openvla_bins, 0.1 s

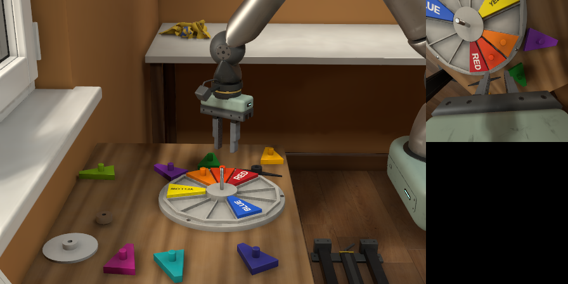R 30 7 1410, -1 93 37, -85 -20 49, 31. Base. Camera 603, 0 -93 -37

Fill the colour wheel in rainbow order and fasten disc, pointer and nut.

143 125 140 128 104 118 71 128 128 128
